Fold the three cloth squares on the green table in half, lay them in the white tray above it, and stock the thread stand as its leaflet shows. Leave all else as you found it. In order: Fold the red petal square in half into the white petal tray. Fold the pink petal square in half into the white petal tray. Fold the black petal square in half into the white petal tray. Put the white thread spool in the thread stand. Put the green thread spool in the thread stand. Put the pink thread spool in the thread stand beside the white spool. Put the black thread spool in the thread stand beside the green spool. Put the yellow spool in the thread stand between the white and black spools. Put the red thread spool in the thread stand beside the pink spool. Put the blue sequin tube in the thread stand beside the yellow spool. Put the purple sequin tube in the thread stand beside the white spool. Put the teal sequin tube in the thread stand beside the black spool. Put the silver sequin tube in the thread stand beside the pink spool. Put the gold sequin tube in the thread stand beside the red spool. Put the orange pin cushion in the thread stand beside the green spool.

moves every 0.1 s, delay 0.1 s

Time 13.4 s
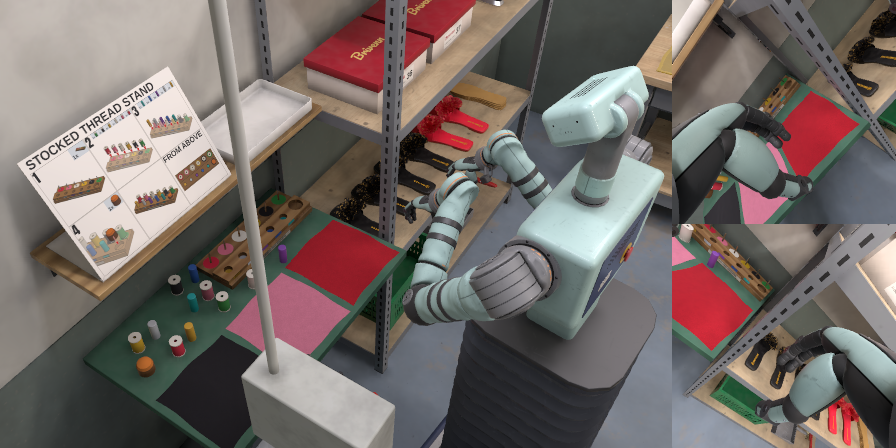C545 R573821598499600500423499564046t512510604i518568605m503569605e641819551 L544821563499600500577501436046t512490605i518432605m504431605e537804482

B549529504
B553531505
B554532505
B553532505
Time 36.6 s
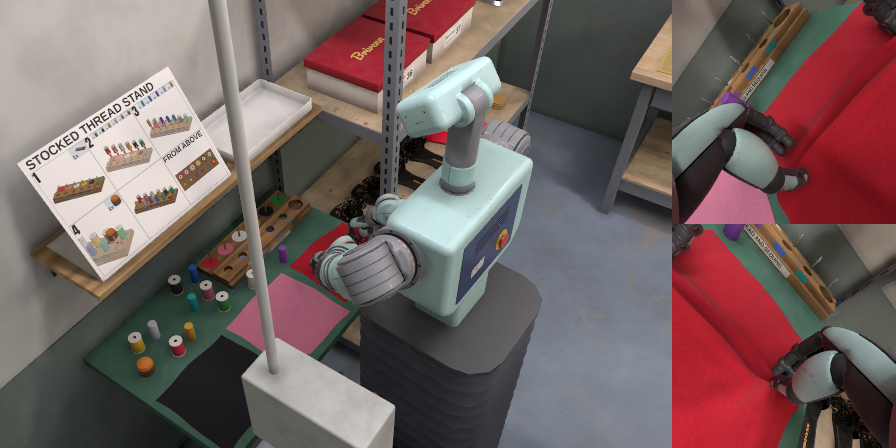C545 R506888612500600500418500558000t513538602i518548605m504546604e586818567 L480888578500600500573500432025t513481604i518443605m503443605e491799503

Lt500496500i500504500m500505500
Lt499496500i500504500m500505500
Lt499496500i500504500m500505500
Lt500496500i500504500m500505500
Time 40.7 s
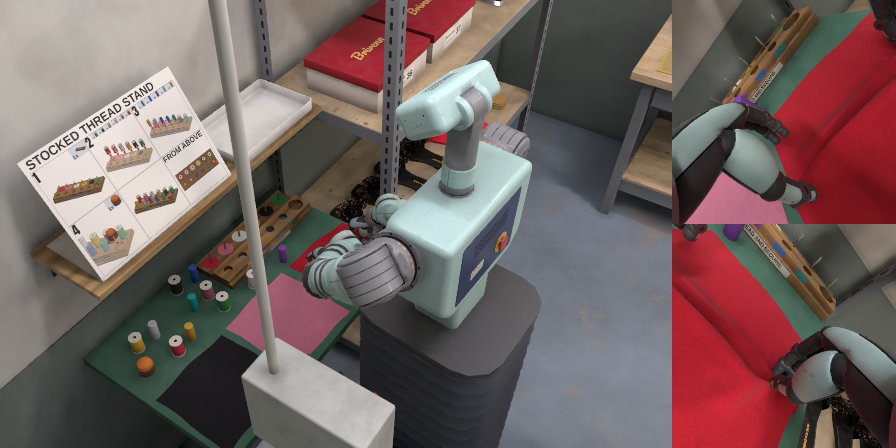C545 R506888612500600500419500558000t513538602i518548605m504546604e587821567 L480883578500600500575500434061t512497604i518424605m503424605e482801499

Re505516499 Le489515495
R500499499e503513499 Le492512497
Re502507500 L500498499
hold
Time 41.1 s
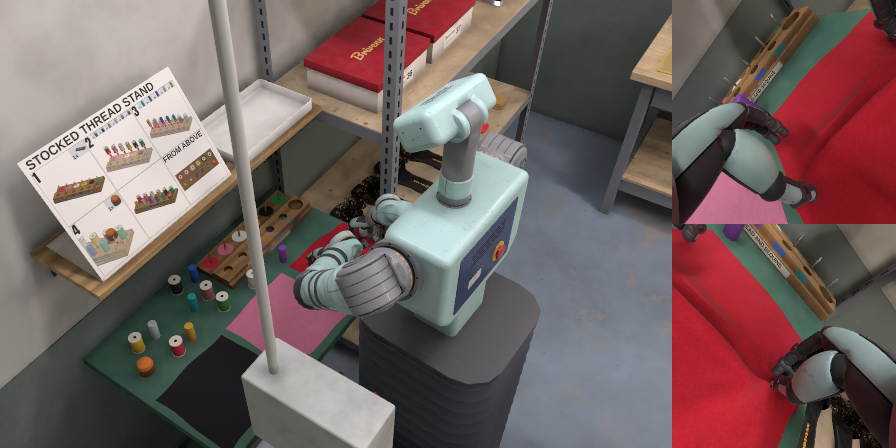C545 R506888612500600500418500558000t513538602i518548605m504546604e589828566 L480883578500600500575500434061t512497604i518424605m503424605e477809497

hold
hold
hold
hold
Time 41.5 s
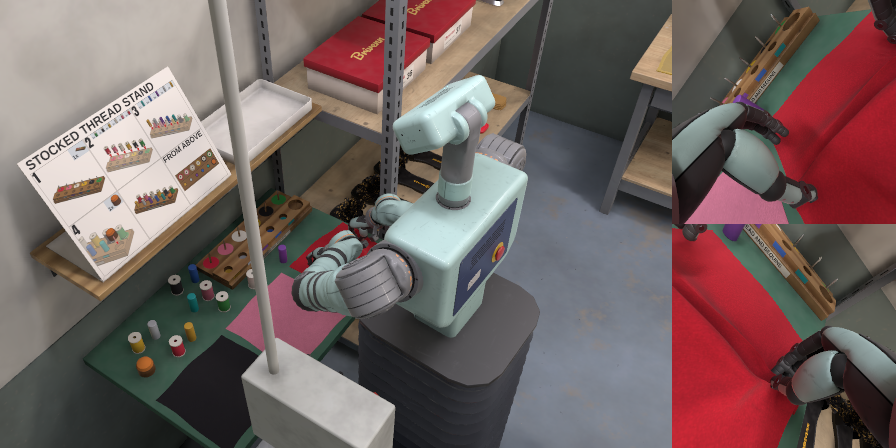C545 R506888612500600500418500558000t513538602i518548605m504546604e589828566 L480883578500600500575500434061t512497604i518424605m503424605e477808497

L500500499
L500501499
L501503499
L501505499e502497505
L500506499e501495507
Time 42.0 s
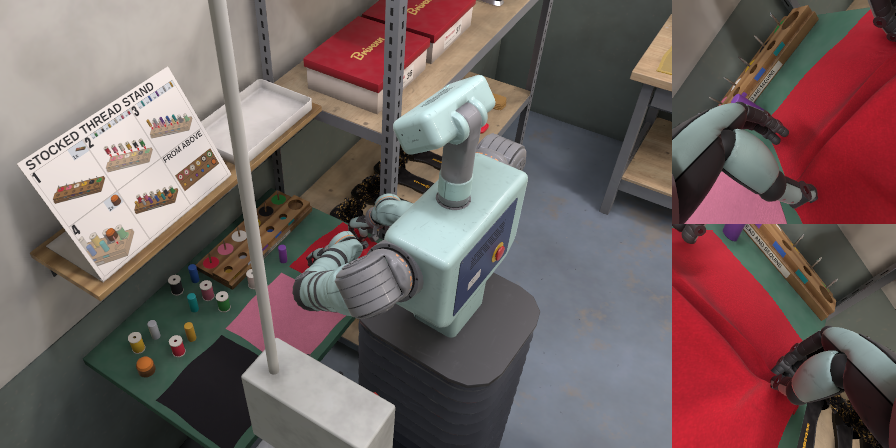C545 R506888612500600500418500558000t513538602i518548605m504546604e589828566 L480884578500600500575500434061t512497604i518424605m503424605e478809497

L500506500e503497506
L500506499e504499505
L500505499
L500504499
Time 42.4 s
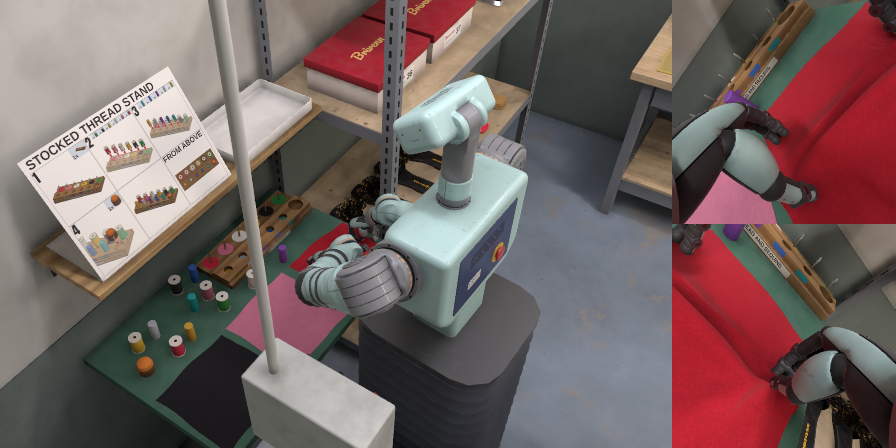C545 R506888612500600500418500558000t513538602i518548605m504546604e589828566 L480887578500600500575500434061t512497604i518424605m503424605e479807500

L500502499
hold
Lm501500501
hold
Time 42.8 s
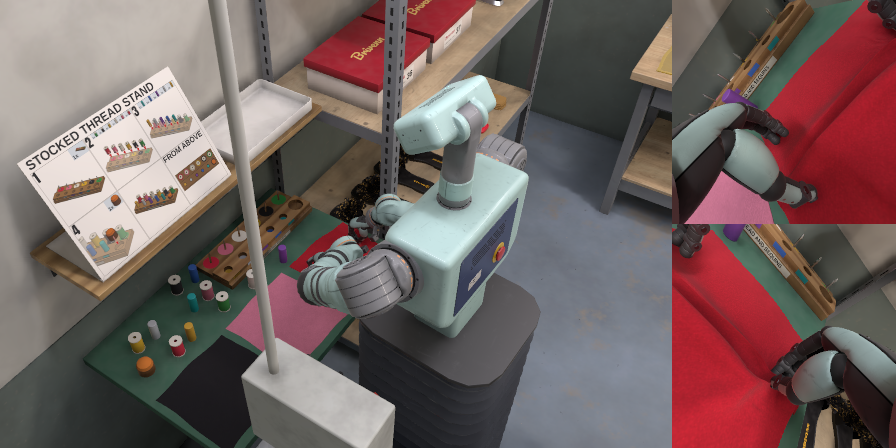C545 R506888612500600500418500558000t513538602i518548605m504546604e589828566 L480888578499600501575501434060t512497604i518425605m503424605e480807500

hold
Lt500494500i500504500m501505501
hold
Lt500494500i500505500
Lt500494500i500505500m500505500
Lt500494500i500505500
Li500505500m500501500
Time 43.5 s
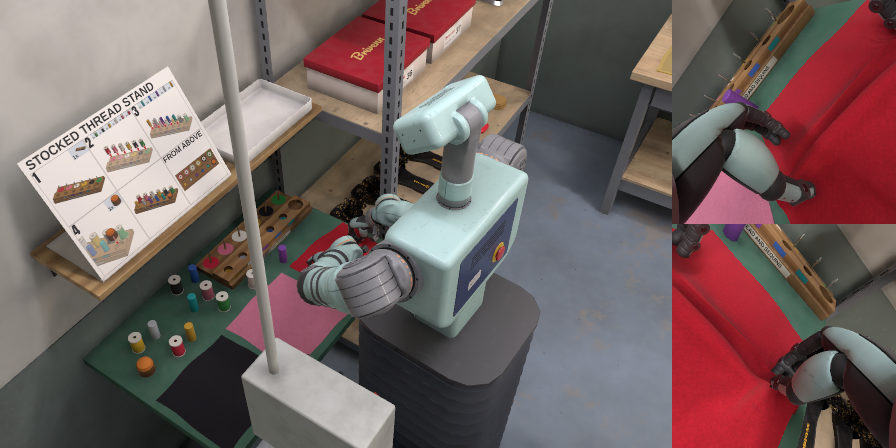C545 R506888612500600500418500558000t513538602i518548605m504546604e589828566 L480888578499600501575501434053t512494604i518429605m503426605e480807500

L501502498t500494500
Li500505500
Li500501500
Lt500494500m501500500
Li500501500
Li500501500
Li500501500
Lt501496500i500502500
Lt501490500i500507500m500504501
Lt501483498i500511499m500506500
Lt501482498i500512499
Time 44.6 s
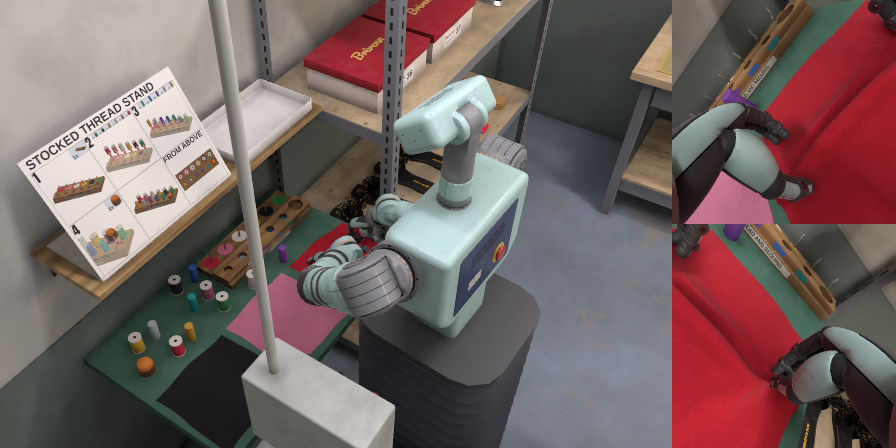C545 R506888612500600500418500558000t513538602i518548605m504546604e589828566 L480888578500600500575501434050t512490604i518430605m503425605e480807500

Lt501483498i500509499m500508500
Lt501487498i500507499m500511500
Lt501492498i500507499m500511500
Lt501494498i500506499m501512499
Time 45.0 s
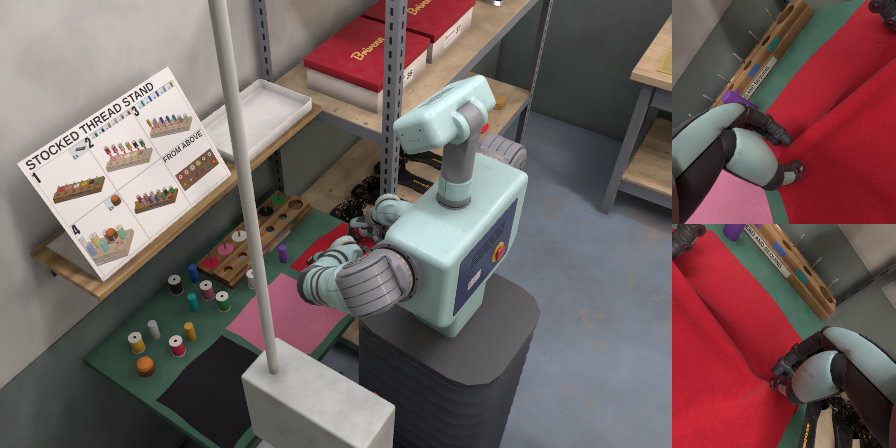C545 R506888612500600500418500558000t513538602i518548605m504546604e589828566 L480888578499600501575501434024t513471602i518442604m503427605e480807500

Lt500496499i500505499m501513499
Lt500497499
Lt500497500i500503500m500511500
hold
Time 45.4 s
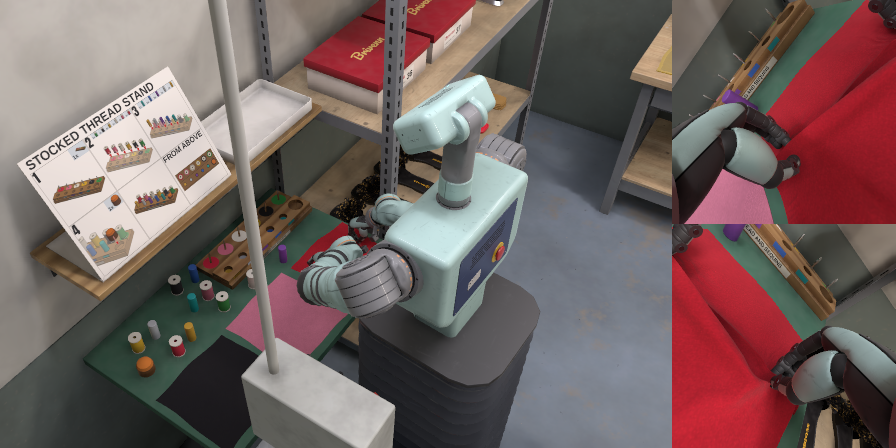C545 R506888612500600500418500558000t513538602i518548605m504546604e589828566 L480888578499600501575501434014t514467601i518448603m504432604e480807500

Lt500497500i500502500m500510500
Lt500497499i500503499m500510499
Lt500497499m500511499
Lt500497499i500503499
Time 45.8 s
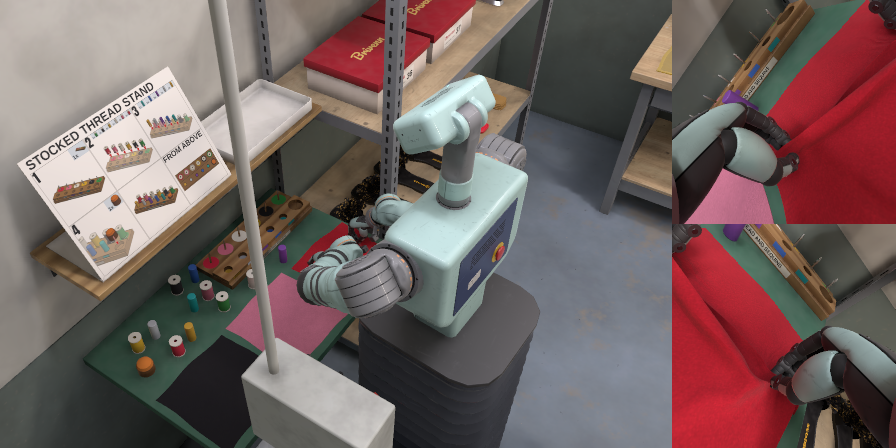C545 R506888612500600500418500558000t513538602i518548605m504546604e589828566 L480888578499600501575501434009t514464601i518450603m503435605e480807500

Lm500509499
Lt500497499i499503500
hold
Lm500507499
Lt500496499i500504499
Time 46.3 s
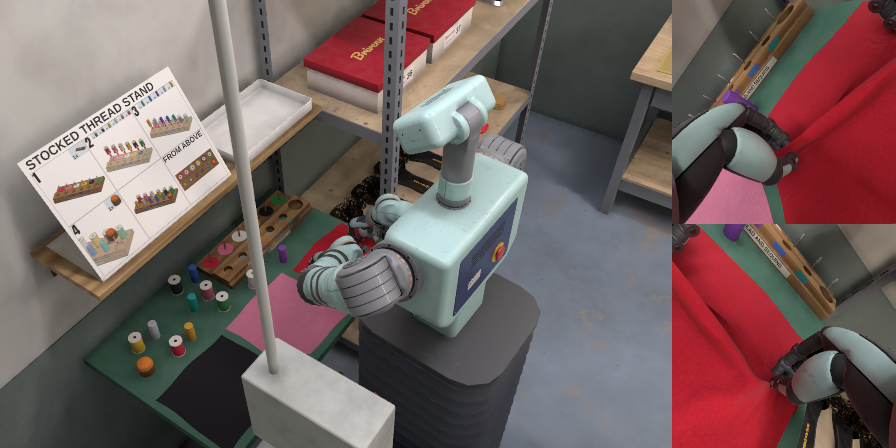C545 R506888612500600500418500558000t513538602i518548605m504546604e589828566 L480888578499600501575501434005t514463601i517451604m503440604e480807500

Lm500506499
Lm500506499
Lt500496498i500505498m500505499
Lt501492497i500509497m500505499
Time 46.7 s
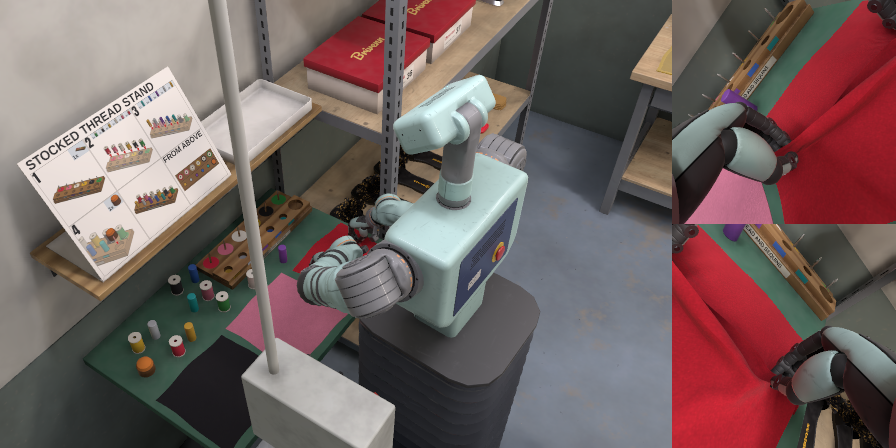C545 R506888612500600500418500558000t513538602i518548605m504546604e589828566 L480888578500600500575501434002t514462601i517450604m503445604e480807500

L500499498t501491497i500510497
hold
Lt501490496i499511496m501503500
Lt501489496i499512496
Lt501489495
Lm500504499
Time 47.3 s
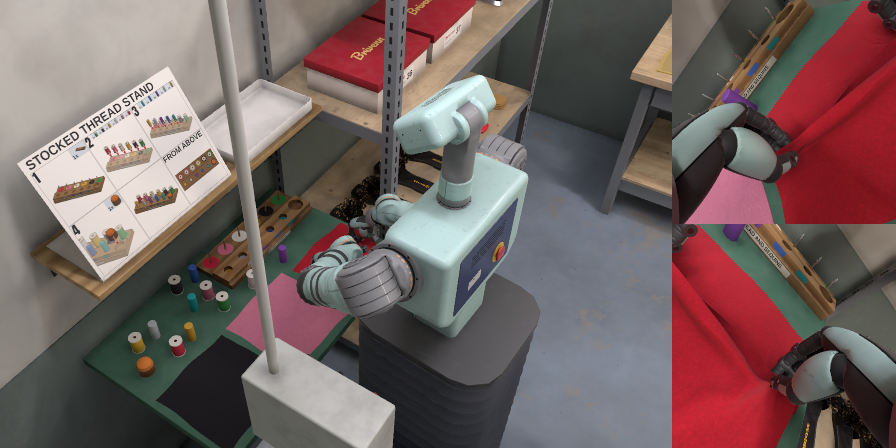C545 R506888612500600500418500558000t513538602i518548605m504546604e589828566 L480888578500600500575500434000t514462601i517450605m504448604e479807500

Lt501488495
Li499513495
hold
Lm500504498
Li500514495
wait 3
R500498499 L501499498t501487494
R500496499 L501497498
R500493499 L500494499
R501490499 L500490499
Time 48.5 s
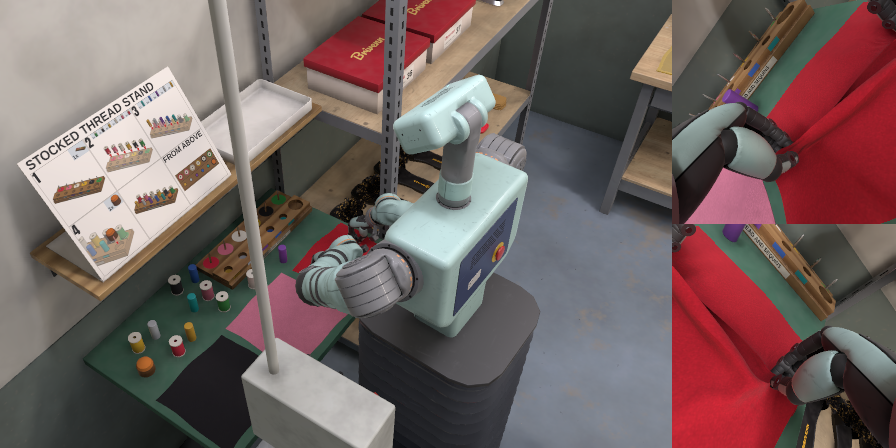C545 R506887612500600500418500558000t513538602i518548605m504546604e589828566 L480887578500600500575500434000t514462602i517450605m504449604e479807500

R501488499 L500488498m500504499
R500487498 L500488498
R500485498501500501500 L500486499500500501500
R499483498 L500483498501500501500m500505498
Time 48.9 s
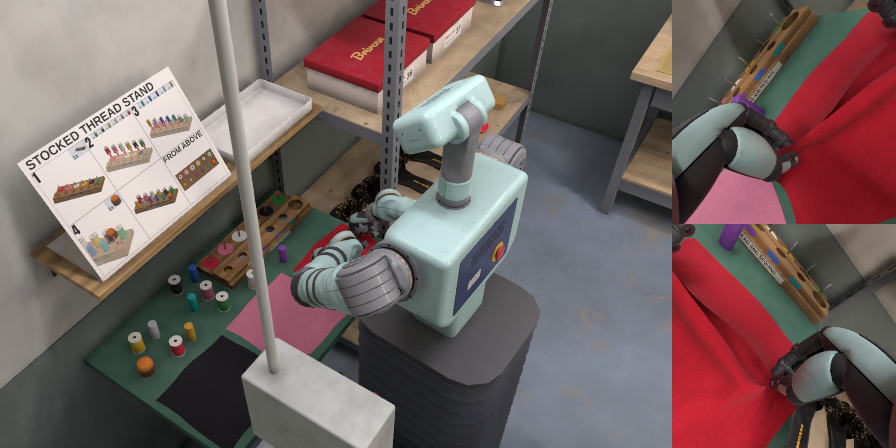C545 R506883612500600500418500558000t513538602i518548605m504546604e590828566 L480883578500600500575500434000t514462602i517450605m503449604e476807498

R499481498501500501500 L500480497501500501500
R499478498502500502500 L499477497502500502500
R499476498502500502500 L499476497502500502500i500514494e488495496
R498475498501500502500 L500476498502500502500
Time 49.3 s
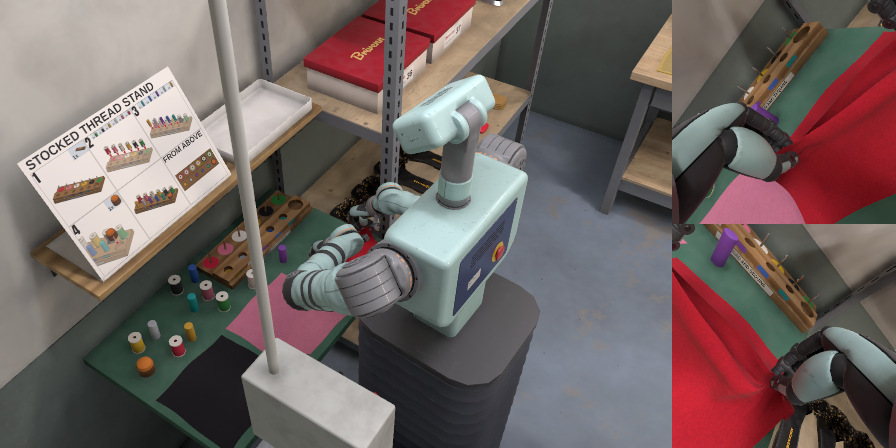C545 R505874611497600502419496558000t513538602i518548605m504546604e592828565 L480874577498600502575503434000t514462602i517450605m503449604e472806496

R498476498501500503500 L500476498502500503500
R499476498502500503500 L499476497
R499476498502500502500 L500476497501500502500
R499476497502500502500 L499476497502500502500
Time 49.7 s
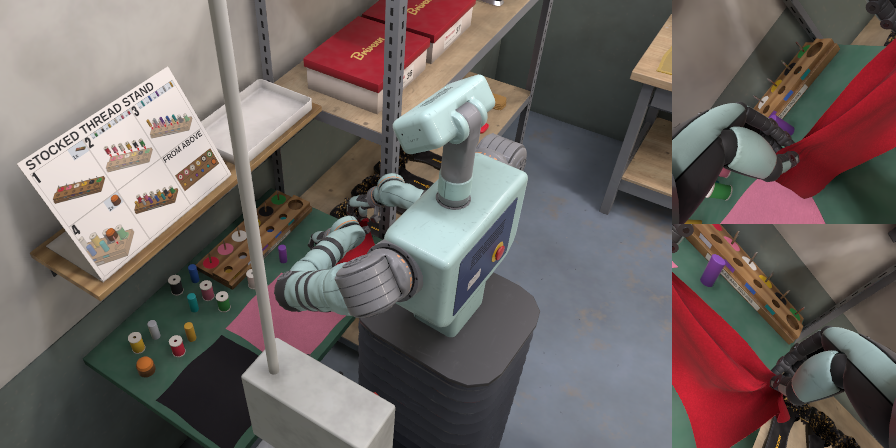C545 R505864611493600505419492558000t513538602i518548605m504546604e593828565 L479864577495600505575507435000t514462602i518450605m503449604e468805494

R499475497502500502500 L499476497502500502500e492496498
R498476498501500502500 L500476497502500503500e493495499
R498477498501500502500 L500478497
R499479498502500502500 L499480498501500502500
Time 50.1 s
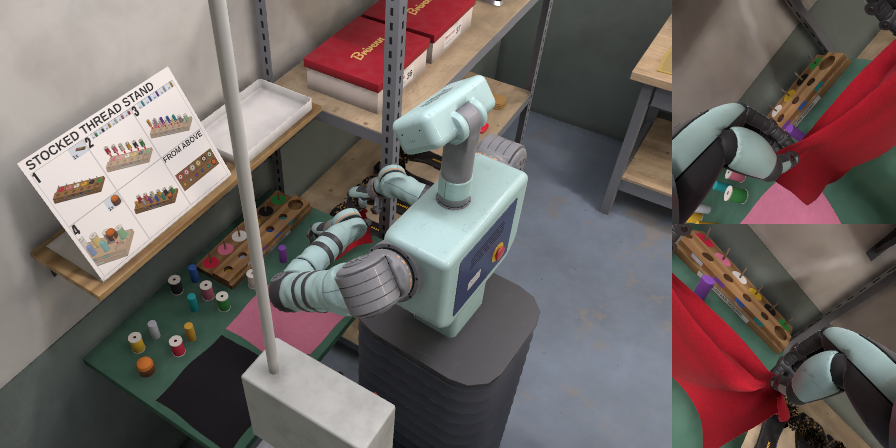C545 R504854611490599507419488557000t513538602i518548605m504546604e592828565 L479854576491599508575512435000t514462602i518450605m503449604e464803492

R500484498 L500484498
R500489499501500501500 L500489498501500501500
hold
L500498499
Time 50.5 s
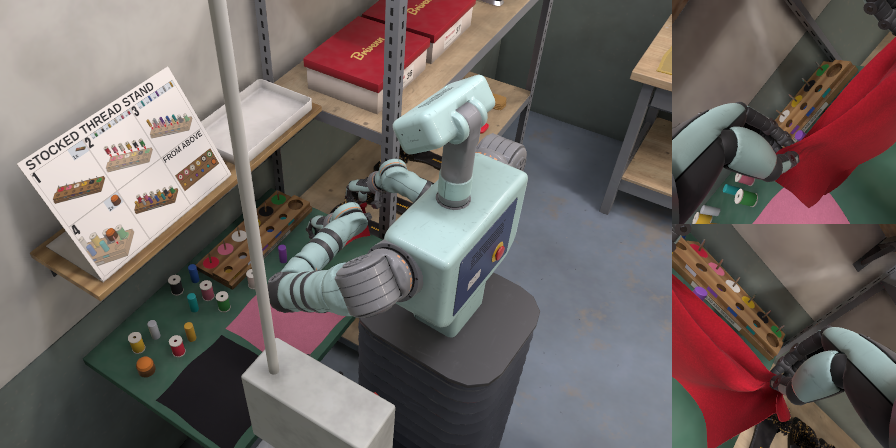C545 R503848611489599509419486557000t513538602i518548605m504546604e592828565 L479848576489599509575514435000t514462602i518450605m503449604e463803492

hold
R500498498
hold
hold
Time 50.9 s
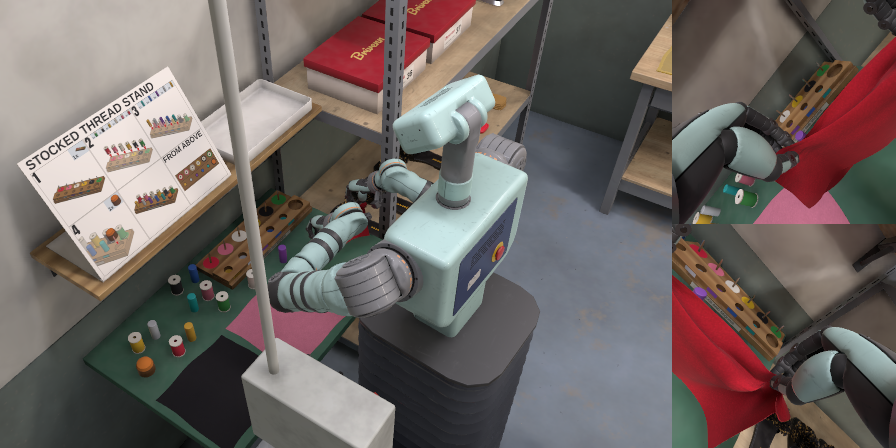C545 R503848610489599509419486557000t513538602i518548605m504546604e592828565 L479848576489599509575514435000t514462602i518450605m503449604e463803492

hold
hold
hold
hold
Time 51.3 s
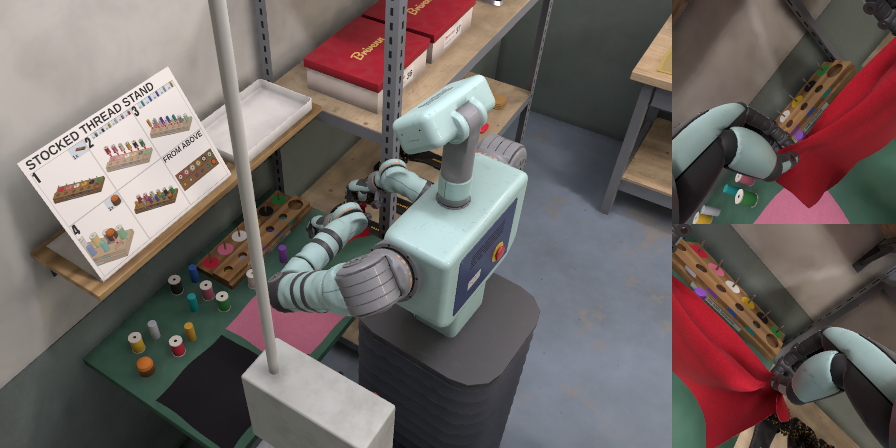C545 R503848610489599509419486557000t513538602i518548605m504546604e592828565 L479848576489599509575514435000t514462602i518450605m503449604e463803492

hold
hold
R499494499501500502500 L499494499502500502500
R497488499502500504500 L497488498503500503500
R494480498504500506500 L494481497505500506500
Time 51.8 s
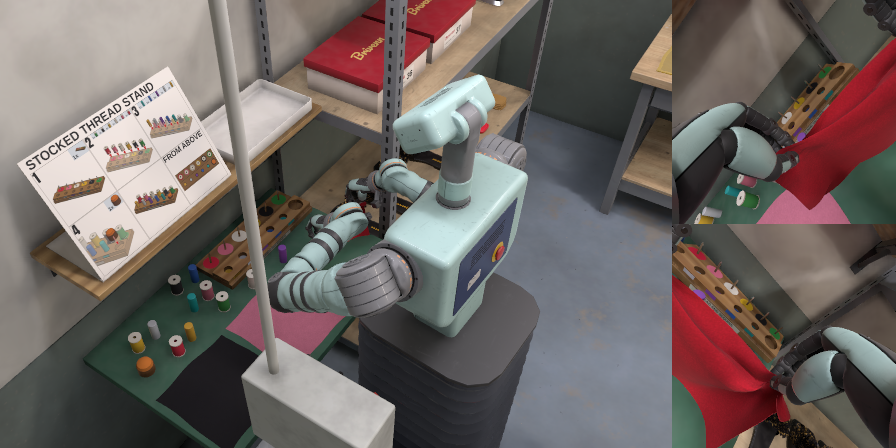C545 R503847611487599510420484557000t513538602i518548605m504546604e592828565 L478847576488599511574516435000t514462602i518450605m503449604e463803491

R491474497506500509500 L491474497507500508500e491495496
R490470497508500511500 L490470497508500510500e490493496
R489468497508500511500 L489468497509500511500e491494496
R489467496508500511500 L489467497509500511500e491494496
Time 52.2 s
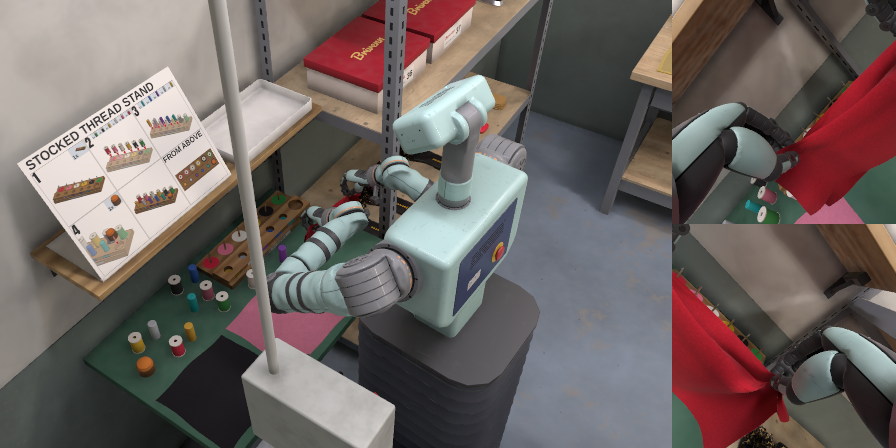C545 R498835610474595519423467555000t513538602i518548605m504546604e591828564 L474835576476595521571532438000t514462602i518450605m503449604e460801489

R489467497508500512500 L489468497509500511500e491493496
R489467497508500512500 L489468497509500511500e491492496
R489468497508500512500 L489468497508499510500e491491497
R489468498508500511500m500490495 L489468497508499510500
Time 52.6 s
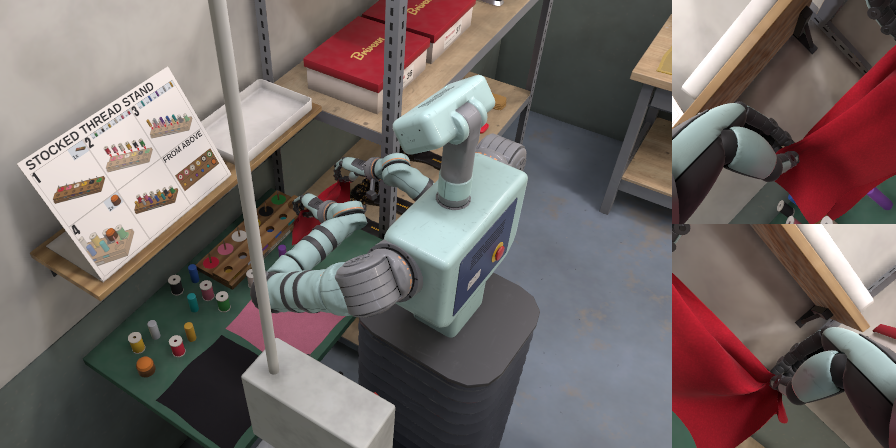C545 R493821610458586530430449550000t513539602i518548605m504546604e589829563 L468821575461586534565551444000t514462602i518450605m503449604e455798487

R490467498507500510500 L490467498508500510500
R492465498506500509500e491498509 L492466499507501508500
R494463498505501507500e490496517 L493464499505501506500
R495462499503501505500e485496516 L494462499504501505500e491485502
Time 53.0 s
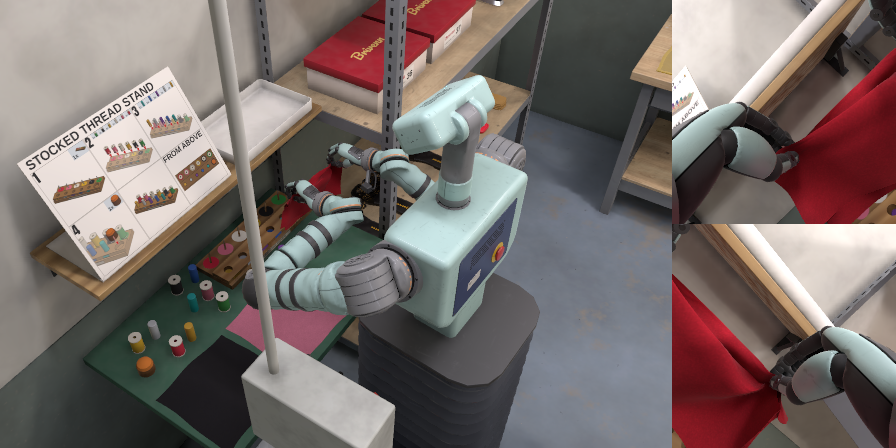C545 R488806610447576538438435544000t513539602i518548605m505546604e585829564 L463806575451576543557565450000t514462602i518450605m503449604e452794487

R496462500503501504500e480496512 L495461499504501504500e492485503
R496461499503501505500e477495510 L496461499504501504500e493485503
R496461499503501505500 L496461499503500504500e493484504
R496460499503501504500e475492514 L496461499503500504500e493483504
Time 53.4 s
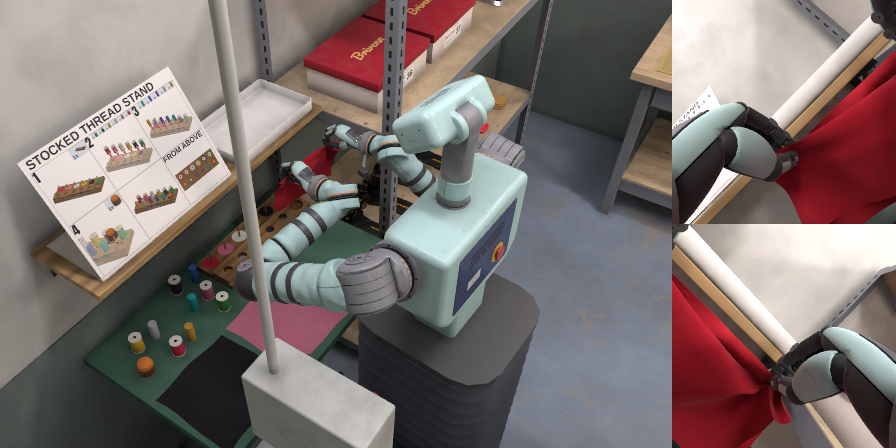C545 R486790610443570542444429542000t513539602i518548605m505546604e577827571 L461789576447570548552571453000t514462602i518450605m503449604e448787487

R495461499503501504500e475489519 L496461499504501504500e493483503
R496461499503501504500e477487521 L496461499504501504500e493483503
R496460499503501504500e475486517 L496461500503501504500e494481503
R496460499504501504500e472485513 L496460500503501504500e494480503
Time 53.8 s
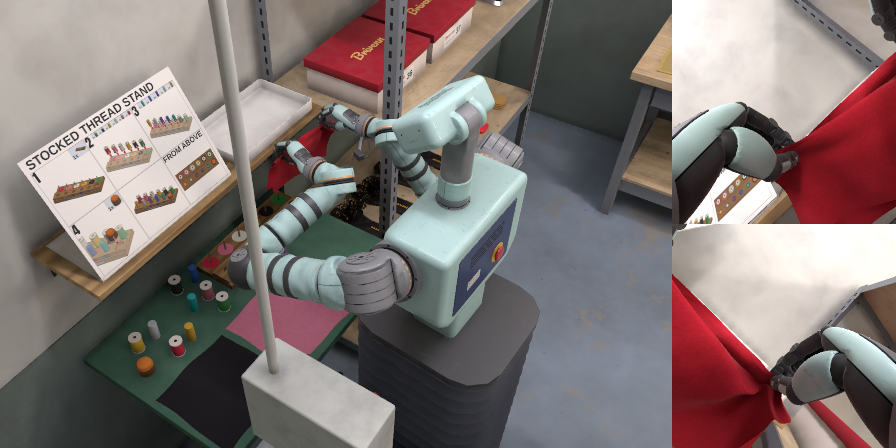C545 R483773611439565546448424539000t513539602i518548605m505546604e567822578 L459773576444565552548576456000t514462602i518450605m503449604e445780489

R496461499503501504500e471485510 L495461499503501504500e494479502
R495462500503501504500e471483510 L494462499504501504500e494478501
R492463502503501504500e473481510 L493463501503501503500e494477501
R487467505502501503500e475479511 L487467506502500502500e494476500
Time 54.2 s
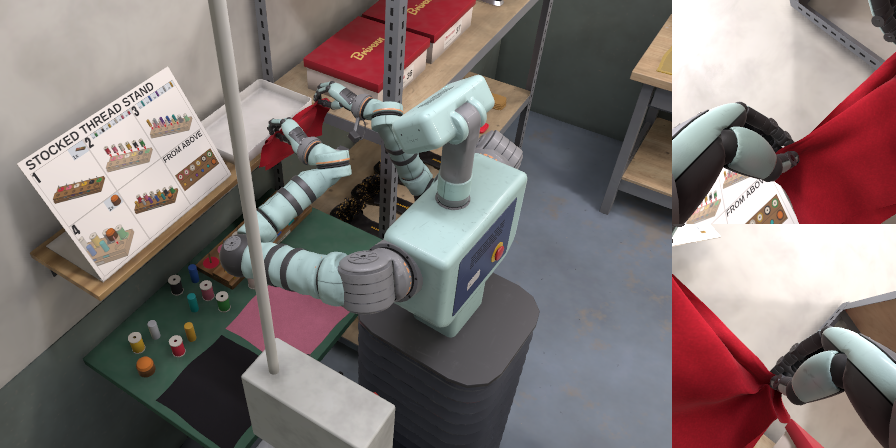C545 R480754612436559550454419536000t513539602i518548605m505546604e551813585 L456754577442559556542581459000t514462602i518450605m503449604e442768491

R482471509 L482472510502500502500e494475498
R479476513501500501500 L479476513e495476498
R479480514 L478480513e497479499
R484484510 L483485510e498485499
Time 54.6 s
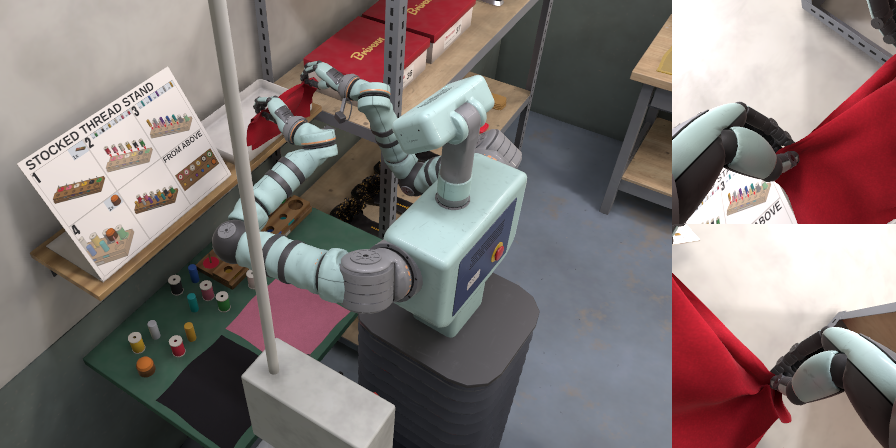C545 R472744617436557551455418535000t513539602i518548605m505546604e543805589 L448744582441557557541582460000t514462602i518450605m503449604e440760490

R490489505 L490489505e498490498
R496494502 L496494501
hold
hold
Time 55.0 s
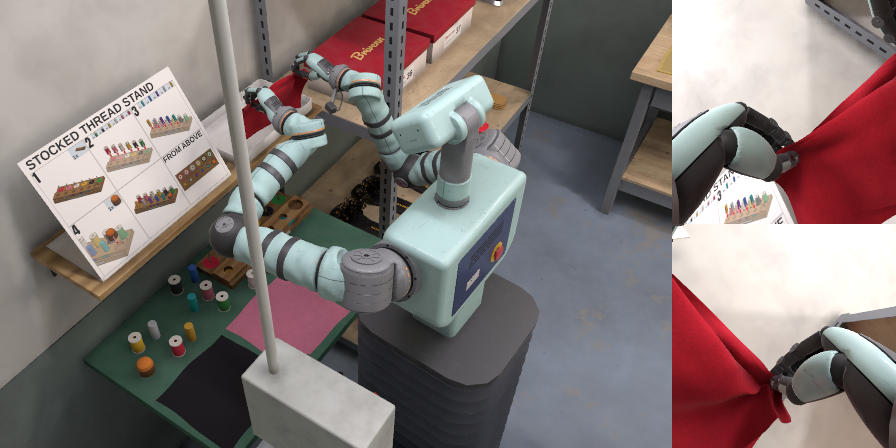C545 R468741619436557551455418535000t513539602i518548605m505546604e540800592 L443741585441557557541582460000t514462602i518450605m503449604e439755490

hold
L501499499
hold
L501499499
L502499499
